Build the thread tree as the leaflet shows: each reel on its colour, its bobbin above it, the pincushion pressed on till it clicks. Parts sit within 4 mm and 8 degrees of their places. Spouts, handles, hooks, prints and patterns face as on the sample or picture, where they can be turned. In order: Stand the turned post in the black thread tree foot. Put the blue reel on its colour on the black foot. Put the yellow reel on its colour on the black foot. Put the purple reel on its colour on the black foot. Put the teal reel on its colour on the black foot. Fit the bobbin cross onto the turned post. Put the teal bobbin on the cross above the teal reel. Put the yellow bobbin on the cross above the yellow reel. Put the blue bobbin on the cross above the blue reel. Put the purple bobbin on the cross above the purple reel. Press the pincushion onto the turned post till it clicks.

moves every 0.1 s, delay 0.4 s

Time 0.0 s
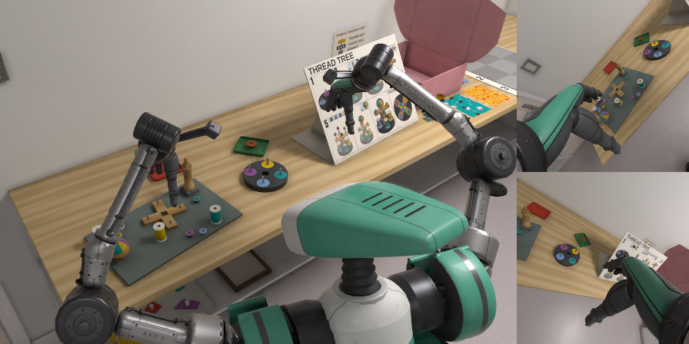C537 R551658517499600500468500595096t515488623i521606624m504606625r487607622l472604602e625658469 L451659452500600500532500405096t515512623i521394624m504394625r487393622l472396602e427670378

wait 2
Li501500500r500511501l500502501
Li502500500m501500500r500542494l502524507
Li502500500m502500500r502563467l506554496
Lr503550448l507560468
Ll505537455
Ll501511465
Ll500500486
Lr500499495l500499494
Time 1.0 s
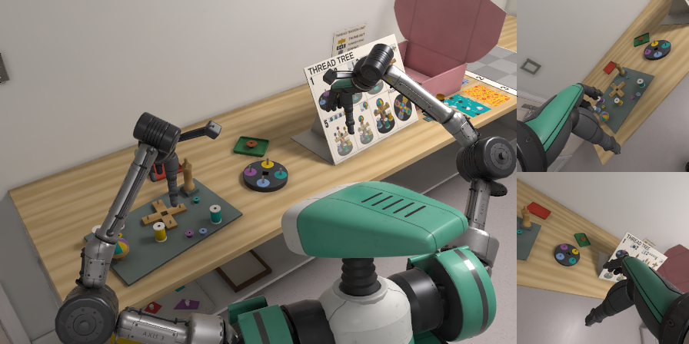C537 R551658517499600500468500595096t515488623i521606624m504606625r487607622l472604602e625658469 L451659452500600500532500405096t515512623i523395624m505394625r488439613l474424609e427670378

B502498501
Lr500500498 B507494504
Lr500500499 B515487508
B522481511
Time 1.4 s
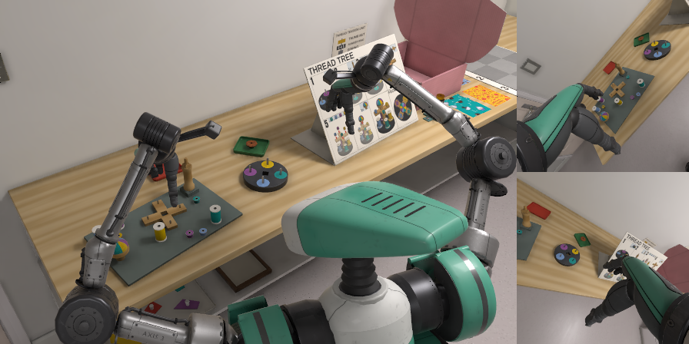C537 R551658517499600500468500595096t515488623i521606624m504606625r487607622l472604602e625658469 L451659452500600500532500405096t515512623i523394624m506394625r490461570l478462563e427670378

B527476514
B531473516
B534471517
B534471517
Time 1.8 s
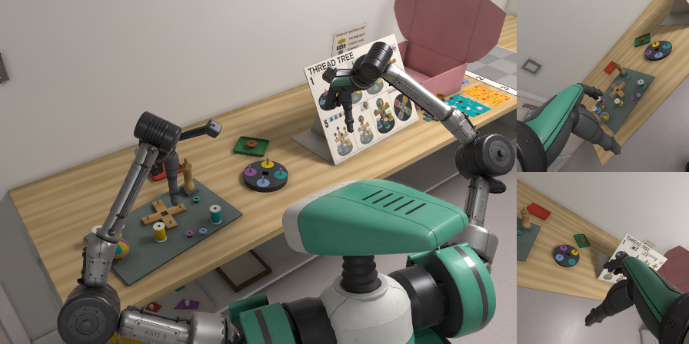C537 R550657519499600501467499594096t515488623i521606624m504606625r487607622l472604602e626658474 L451659453501600501533500406096t515512623i523394624m506394625r490460567l479461560e428670380

B532472517
B529475515
L500499498 B525479513
B518484509
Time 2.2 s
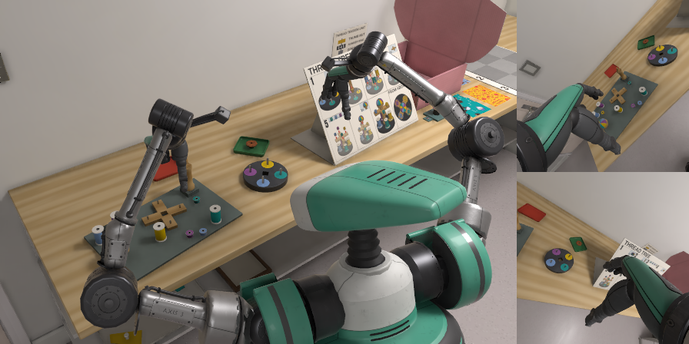C537 R550658536499600500463500593096t515488623i521606624m504606625r487607622l472604602e627658493 L454659465500600500537500407096t515512623i523394624m506394625r490460566l479461560e434670390

B511490506
hold
hold
hold
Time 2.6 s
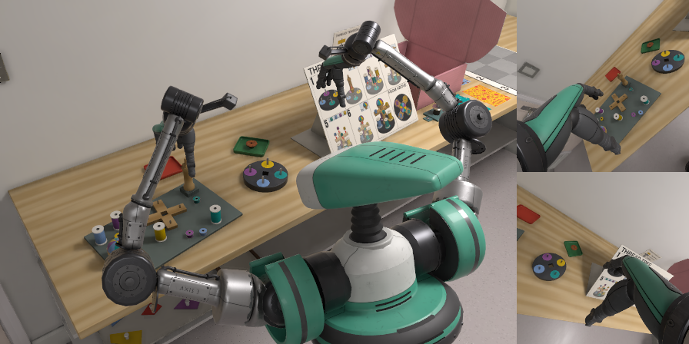C537 R549658552499600500458500591096t515488623i521606624m504606625r487607622l472604602e627658511 L456659477500600500541500409096t515512623i523394624m506394625r490460566l479461560e440670400

R500499499
hold
hold
hold
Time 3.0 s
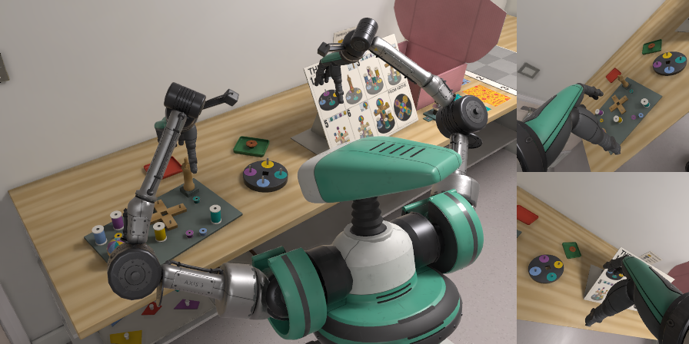C537 R548658555499600500457500590096t515488623i521606624m504606625r487607622l472604602e627658516 L456659479500600500542500409096t515512623i523394624m506394625r490460566l479461560e441670402

hold
hold
hold
L499501508500501500500t500497501i500506501m500503500
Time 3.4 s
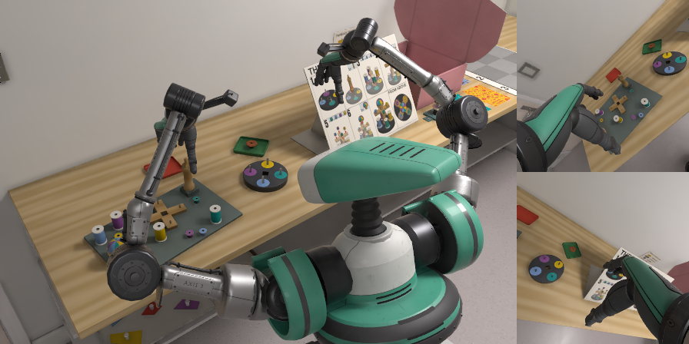C537 R548658555499600500457500590096t515488623i521606624m504606625r487607622l472604602e627658516 L456659479500600500542500409096t515512623i523394624m506394625r490460566l479461560e441670402

L497503517500502500500t500491501i500512501m500509500e498502514
L495507529500503500500t500488501i501514501m500512500e498502519
L493511540500504500500t500489500i501512500m500512500e500498521
L492513547500505500500t500489500i500511500m500512500e501498523
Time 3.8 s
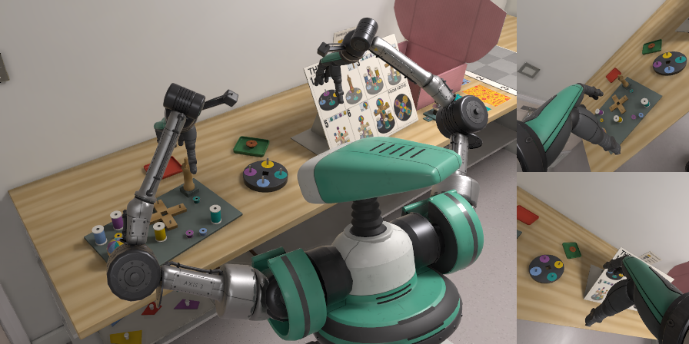C537 R548658554499600500457500590096t515488623i521606624m504606625r487607622l472604602e627658516 L456659479500600500542500409096t515512623i523395624m506394625r490460566l479461560e441670402

L492515551500506500500t500487500i500511500m500512500e502498526
L491519552500506500500t500486500i500511500m500512500e503499527
L491521551501506500500t500489500i500505500m500511500
L491524549501506501500t500497500i500504500m500505500
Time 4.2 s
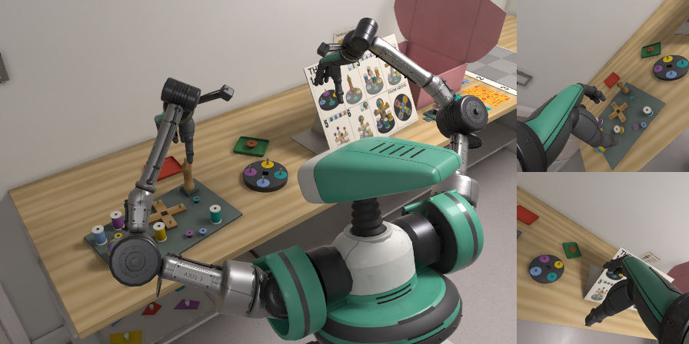C537 R548658554499600500457500590096t515488623i521606624m504606625r487607622l472604602e627658516 L453662493501600500538499407074t515499624i524412626m506408625r490460566l479461560e440670409

L492526548501506501500t500498500m501503500
L493530545501506500500i500502500
L493534541501506500500t500490499i499506499m500506499r500500498l500500498e504508521
L494537532501506500500t500499500i500501500m500501500r499500500l501500500
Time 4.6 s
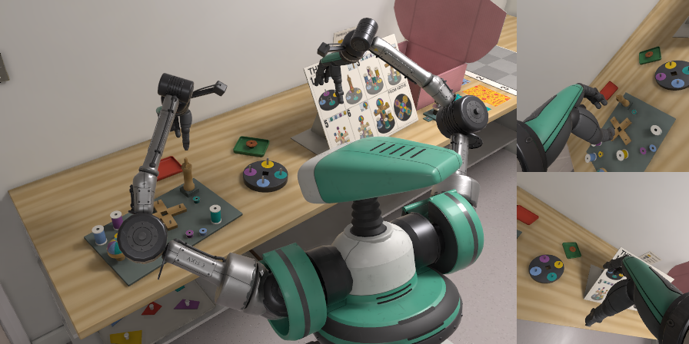C537 R548658555499600500457500590096t515488623i521606624m504606625r487607622l472604602e627658516 L450671515501600499529499404046t515484624i524423626m506423625r490460566l479461560e442669421

L496537522501505500500t500501500i500499500r500500501
L498530513501504500500t500503500r500500501l500500501
L499519506t500501500
L500509501
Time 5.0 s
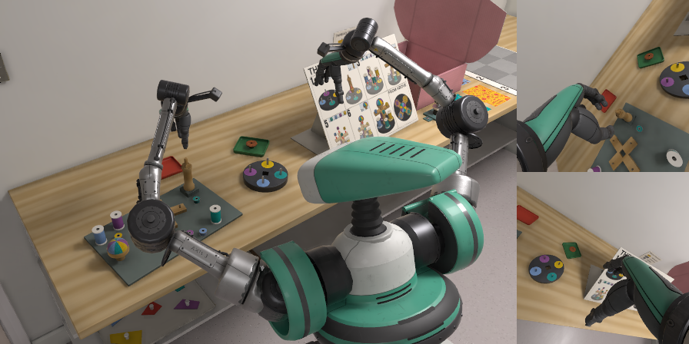C537 R548658555499600500457500590096t515488623i521606624m504606625r487607622l472604602e627658516 L446685533500600499520499402037t515479624i523427625m506427625r490460565l478461559e444672433

hold
hold
L500499500
L499500500
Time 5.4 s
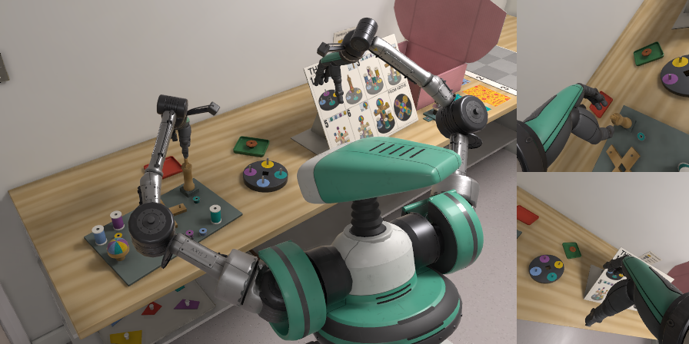C537 R548658555499600500457500590096t515488623i521606624m504606625r487607622l472604602e627658516 L445696538500600499516499401042t515482624i524425625m507425625r490460566l478461560e443677436

L498507501
L497514502501500500500
L497519503
L498520502
L499520501
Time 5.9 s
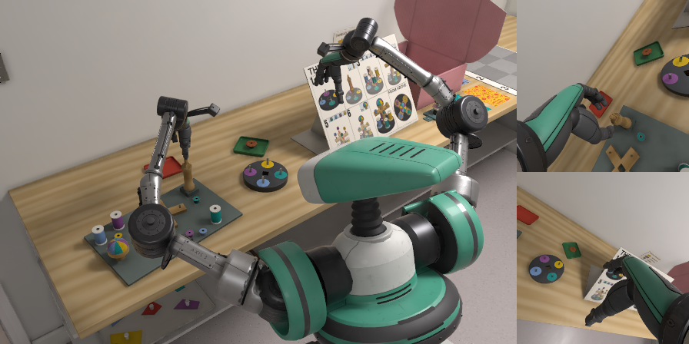C537 R548658555499600500457500590096t515488623i521606624m504606625r487607622l472604602e627658516 L445697538500600500516500401042t515482624i524425625m507425625r490460566l478461560e443678436

L500518500
L500518500e498502496
L500517500e498503496
L500515500
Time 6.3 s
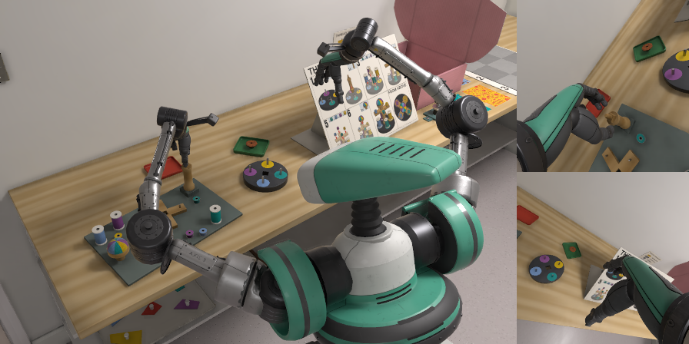C537 R548658555499600500457500590096t515488623i521606624m504606625r487607622l472604602e627658516 L444705539500600500516500401042t515482624i524425625m507425625r490460566l478461560e442681435

L500514500
L500508499
L500502499
hold
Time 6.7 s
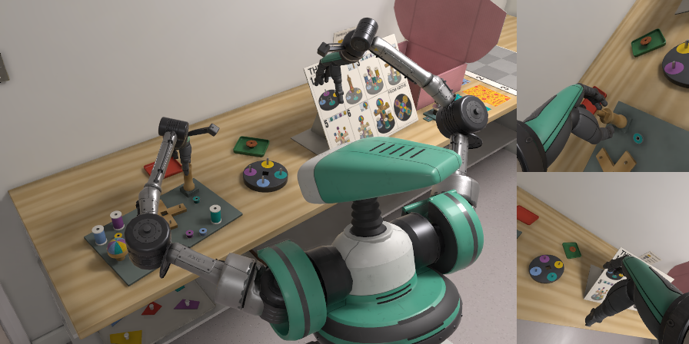C537 R548658554499600500457500590096t515488623i521606624m504606625r487607622l472604602e627658516 L444713539500600500516500401042t515482624i524425625m507425625r490460566l478461560e441683433

hold
Lt500497500i500503500m500503500
Lt500492500i500508500m500508500
Lt500488500i500512500m500512500
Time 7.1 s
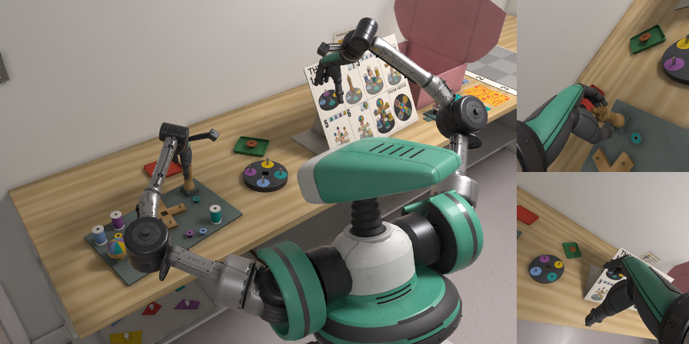C537 R548658554499600500457500590096t515488623i521606624m504606625r487607622l472604602e627658516 L444716539500600500516500401042t515482624i524425625m507425625r490460566l478461560e440685433

Lt500489500i500511500m500511500
Lt500497500i500506500m500505500
Lt500496499i499503499m500502499
Lt502482494i498509496m499507496r500500497l501500498
Lt504470488i498514494m499512494
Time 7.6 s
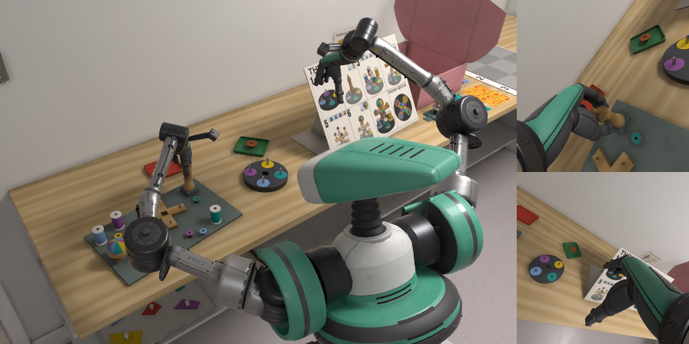C537 R548658554499600500457500590096t515488623i521606624m504606625r487607622l472604602e627658516 L444716539500600500516500401023t515473624i524435626m507435625r490460566l478461560e440685433

Lt503472489r500500497l501500497
L500493500t502479493i498513496m500508497r500500497l501500497
L501486500t502480493m500509496r500500497
L504481501500499501500r500500497l500500498
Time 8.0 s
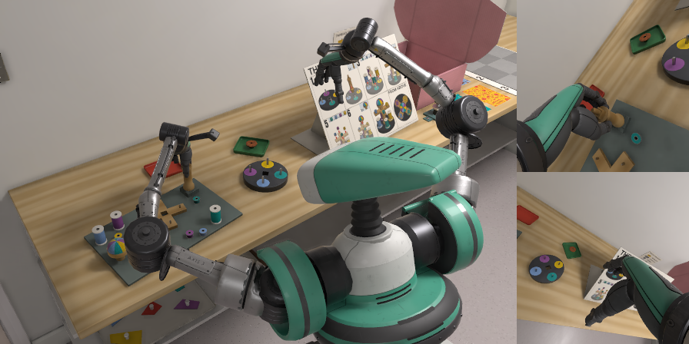C537 R548658555499600500457500590096t515488623i521606624m504606625r487607622l472604602e627658516 L444716539500600500516500401018t515470624i523436625m506438624r490460565l479461559e440685433

L509480502500496501500r500500497l500500498
L520480506500492500500t503477491i498514495l500500498
L532481510500489500500t503475490i498516495m499511495r500499497l500499498e510485514
L542486513500487500500t503472488i497517494m499512494l500499498e514483521
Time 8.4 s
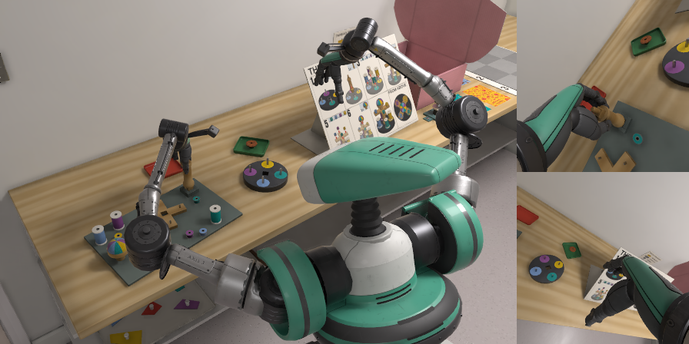C537 R548658555499600500457500590096t515488623i521606624m504606625r487607622l472604602e627658516 L444712540500600500516500401017t515469624i524436625m506438624r490460561l479461555e440684433

L547490514500486500500e517483524
L548494515500486500500t503474489m500512495r499499499l500499499e520486527
L548496515500486500500e523488529
L548499515500486500500e527487530
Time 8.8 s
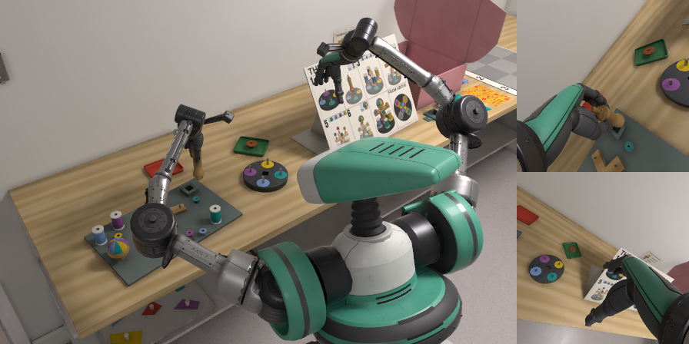C537 R548658554499600500457500590096t515488623i521606624m504606625r487607622l472604602e627658516 L454704543500600501528501404017t515469623i525436625m506438624r490460558l479460553e443679438

L549501515500486500500t503475490m501511495r500498499l500499499
L548503515500486500500
L547508514500486500500
L541512513500487500500t502476491i498517494m499510496
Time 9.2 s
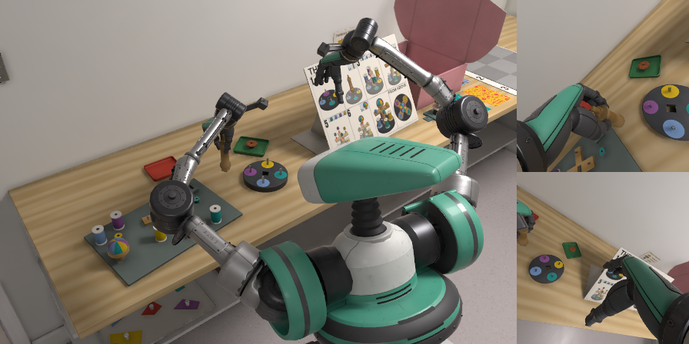C537 R548658555499600500457500590096t515488623i521606624m504606625r487607622l472604602e627658516 L475702550500600500548500412016t515468623i524436625m505439624r490459557l478459551e452673449

L533514510500489500500t502477491e529500519
L521513506500493500500i497516494
L511510503501495500500t502478492m500509496
L504506501t501485495i497512496m501505497
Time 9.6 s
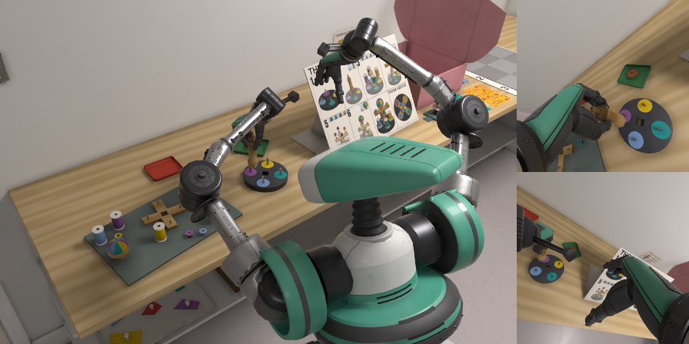C537 R548658555499600500457500590096t515488623i521606624m504606625r487607622l472604602e628657515 L495704556500600500565500424017t516469623i524436625m506439625r490457556l478458551e466670462

Lt501486496m501505498
Lt501485495
Lt502483495
Lt502482494m500506498
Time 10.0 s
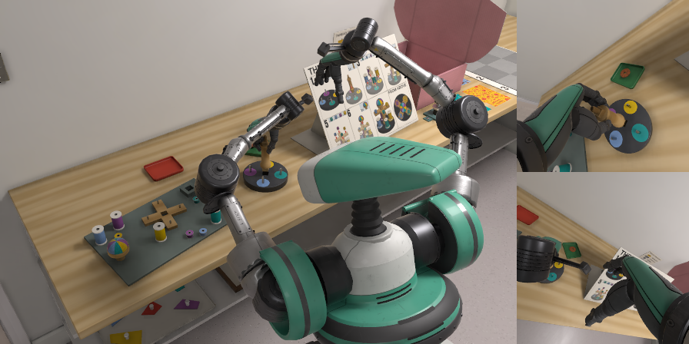C537 R548658555499600500457500590096t515488623i521606624m504606625r487607622l472604602e627658516 L503710559500600501573501431017t515469623i524436625m505439625r490457556l478458551e475670469

L500500499t502481494i498513496m500507497
L500502498501499500500
L500503498
L499503499501499500500
L499503499
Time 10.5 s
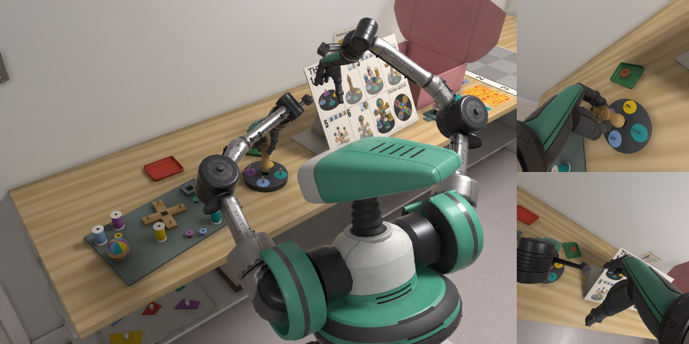C537 R548658555499600500457500590096t515488623i521606624m504606625r487607622l472604602e627658516 L503710559500600501573501431017t515470624i524436625m506438625r490457556l478458551e475671469

L500505499
L501505500
L501505500
L500505500
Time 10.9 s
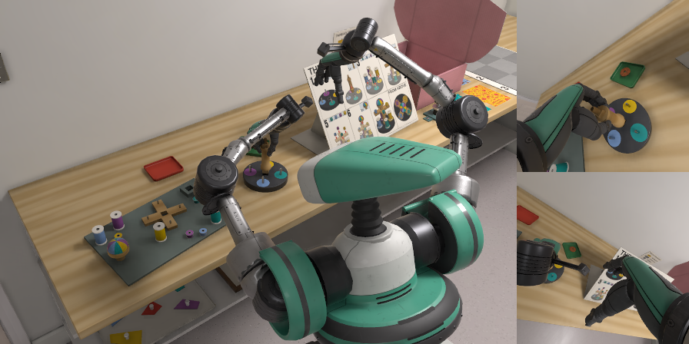C537 R548658555499600500457500590096t515488623i521606624m504606625r487607622l472604602e627658516 L503712558500600502573501432017t515469624i524436625m506438625r490457556l478458551e474671469

L500506499t503479492i497514495m500508497
L500508499500500500500t503476491i497516494m499509496
L500510500t504473489i497517493m499510495
L500512500t504472488i497518493m499511495
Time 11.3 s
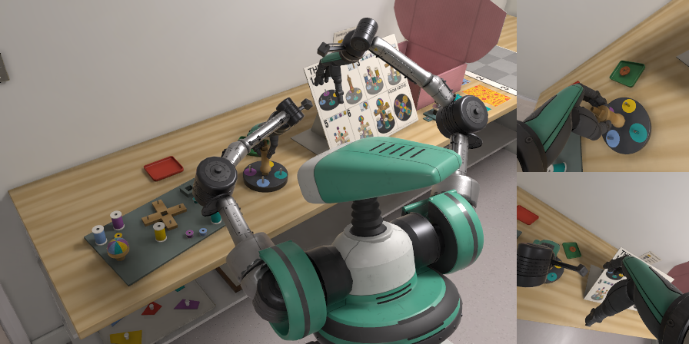C537 R548658555499600500457500590096t515488623i521606624m504606625r487607622l472604602e627658516 L503714558500600502574502432017t515470624i524436625m506438624r490457556l478458551e474672469

L500513500t504472488
L500500501500500500500t504471488i496519493m500512495
L500499501499500500500i497517494m500513494
hold
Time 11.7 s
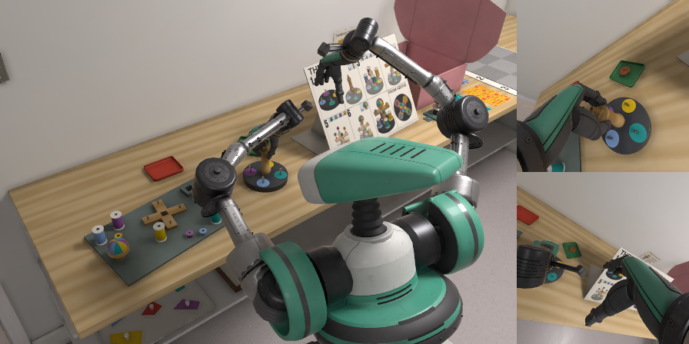C537 R548658554499600500457500590096t515488623i521606624m504606625r487607622l472604602e627658516 L503714558500600503574503432016t515469623i524436625m506439624r490457556l478458551e473673469

hold
R500499499
hold
hold
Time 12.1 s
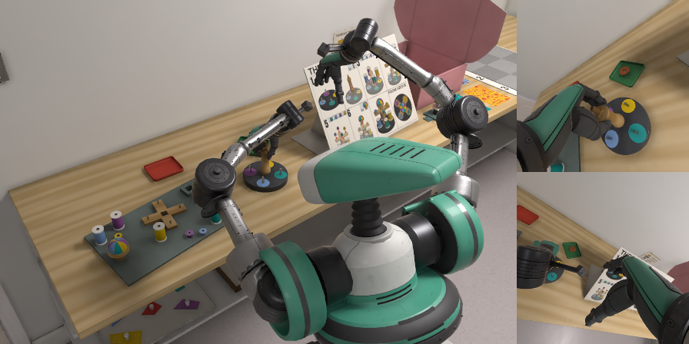C537 R548658555499600500457500590096t515488623i521606624m504606625r487607622l472604602e627658516 L503715559500600503574502432016t515469623i524436625m505439624r490457556l478458551e473673469

L500502499t504472488i496516494m500512494
L500504499t504473489i496516495
L500507499
L500509499
L500511500t503474490m500512495
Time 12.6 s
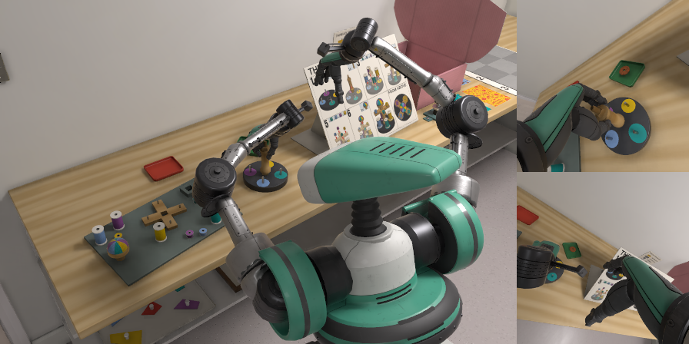C537 R548658554499600500457500590096t515488623i521606624m504606625r487607622l472604602e627658516 L503715558500600503574502432016t515468623i525436625m505439624r490457556l478458551e473673469

L500513500
L500514500
hold
hold
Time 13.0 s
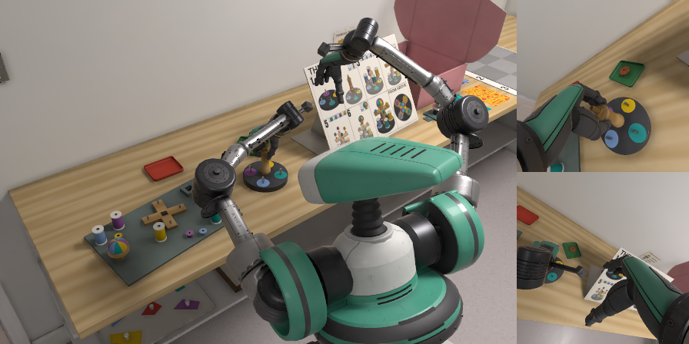C537 R548658554499600500457500590096t515488623i521606624m504606625r487607622l472604602e627658516 L503715558499600504573503432016t515468623i524436625m505439624r490457556l478458551e473673469

Lt504473488i497517494
L499514501
L499516501
L500518500t504472488i497518494m501513494
L500519500
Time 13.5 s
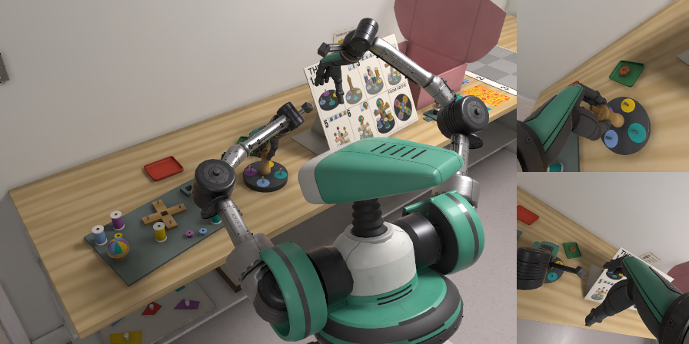C537 R548658554499600500457500590096t515488623i521606624m504606625r487607622l472604602e627658516 L503716558499600504574503432016t515468623i524436625m505439624r490457556l478458551e473674469

L500519500
L500518500
L500517500
hold
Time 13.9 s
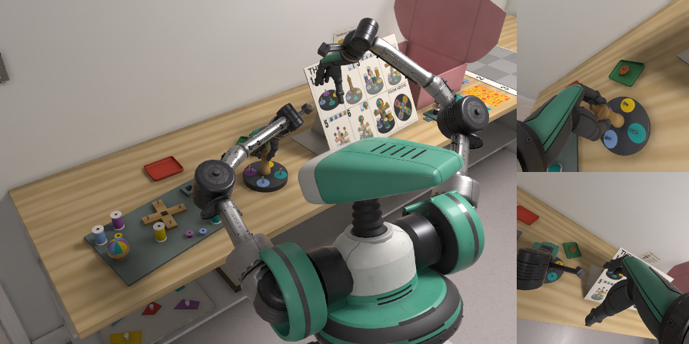C537 R548658554499600500457500590096t515488623i521606624m504606625r487607622l472604602e627658516 L503717558499600505574504432016t515467622i524435625m505439624r490457556l478458551e472674469

hold
L500507501
L500501501t502478492i497514496m500510496
L500500501t501492498i499505499m500504499
L500500500t500501500i500499500m500500499
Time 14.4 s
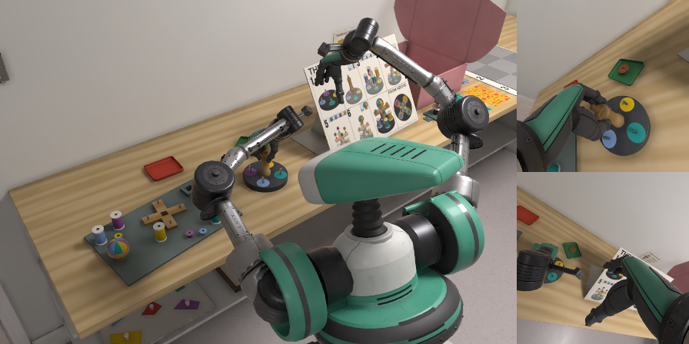C537 R548658554499600500457499590096t515488623i521606624m504606625r487607622l472604602e627658516 L503718558499600505574504432016t515467622i525435625m506438624r490457556l478458551e472675469

Li500499500m500499500
Lt500501500i500498500m500498500
Lt500502500i500498500m500498500
Lt500506500i500495499m500494500r500501501l500501501
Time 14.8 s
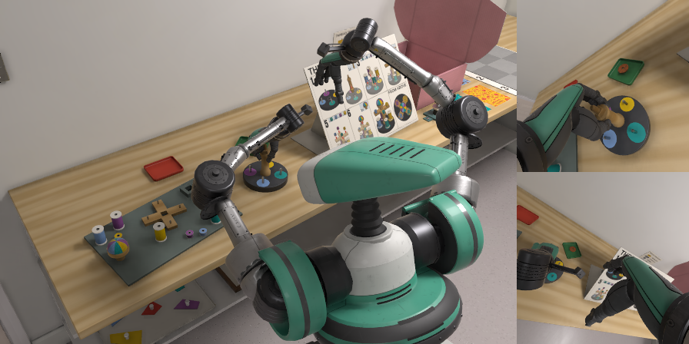C537 R548658555499600500457500590096t515488623i521606624m504606625r487607622l472604602e627658516 L503718558499600503573502432017t515468623i525435626m506438624r490457556l478458551e472675469

Lt500508501i499494500m500491501r500501502
Li499496500r500502506l500501504
Lt500504501r500501504l501503505
L500499500l501501506
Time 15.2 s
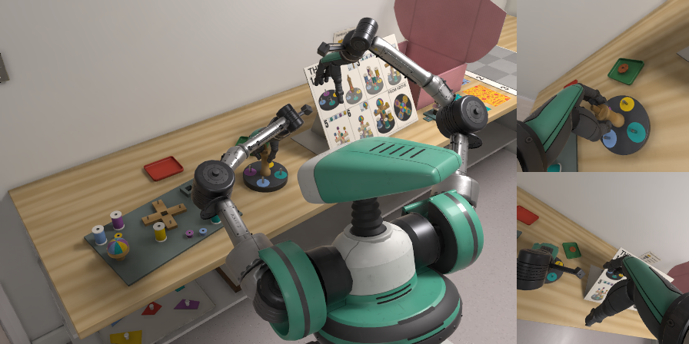C537 R548658554499600500457500590096t515488623i521606624m504606625r487607622l472604602e627658515 L503718558500600503574502432023t515471623i525432626m506436624r490457556l478458551e472675469

L500494500r500502503
L500487500r500502503l500499503e504492500
L500482500r500501503e504491499
L501480499e504491499
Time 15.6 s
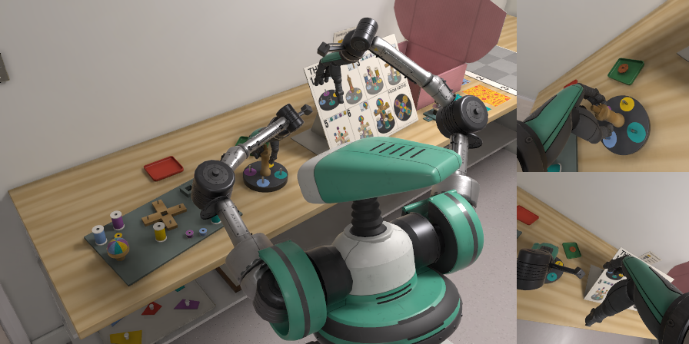C537 R548658554499600500457500590096t515488623i521606624m504606625r487607622l472604602e627658516 L503718558500600503574502432037t515479624i524427626m506427625r490459561l478461555e472675469

L500480499r500499501l501501501e503493499
L496481498r500499501e501492497
L486483491r500499501
L475485484
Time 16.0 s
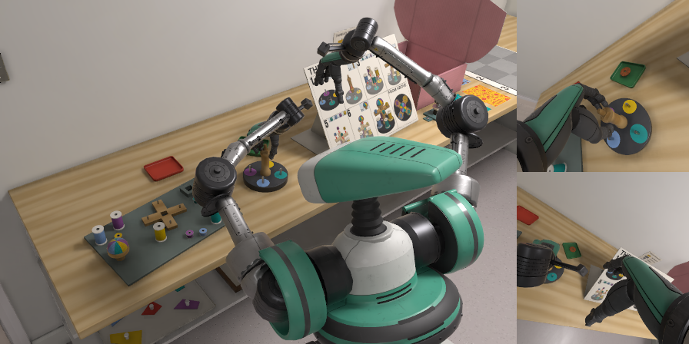C537 R548658554499600500457500590096t515488623i521606624m504606625r487607622l472604602e627657515 L503712558500600503574502432037t515479624i524427626m506427625r490461564l478460559e473672469

L463489477499500500500r500500501
L457493473t500501500m500499500e466499471
L454496471e465501467
L454498471e468502466
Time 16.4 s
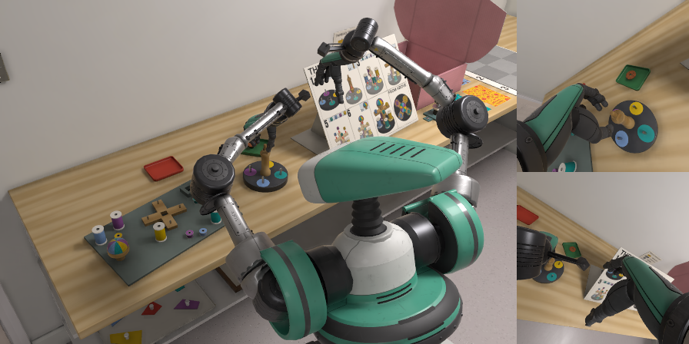C537 R548658555499600500457500590096t515488623i521606624m504606625r487607622l472604602e627658516 L499704556500600503574502432037t515479624i524427626m506427625r490460565l479461560e472669467

L454500471499499500500
L455500471
L455501471
L454501471
